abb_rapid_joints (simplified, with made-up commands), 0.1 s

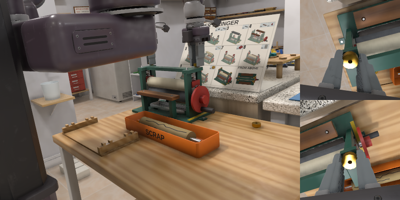R joints -15 43 26 69 0 42 -145, 523 -65 202, 0 0 -100, -35 -94 0, 24. L joints -1 51 17 65 1 46 145, 565 182 203, -1 -1 -100, -59 -81 1, 26. Torso joints 863. Base. Camera -287 -520 324, 73 63 -26, 63 -77 -10
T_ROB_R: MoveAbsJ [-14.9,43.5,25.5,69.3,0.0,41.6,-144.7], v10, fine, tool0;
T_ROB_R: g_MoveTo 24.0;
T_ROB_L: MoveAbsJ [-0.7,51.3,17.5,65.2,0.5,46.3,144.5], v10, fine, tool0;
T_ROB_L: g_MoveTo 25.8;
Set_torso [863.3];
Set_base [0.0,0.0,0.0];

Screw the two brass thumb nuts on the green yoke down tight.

T_ROB_R: MoveAbsJ [-14.9,43.4,25.6,69.4,0.0,41.5,-129.8], v10, fine, tool0;
T_ROB_R: g_MoveTo 0.1;
T_ROB_L: MoveAbsJ [-0.8,51.4,17.6,65.0,0.4,46.4,129.8], v10, fine, tool0;
T_ROB_L: g_MoveTo 0.0;
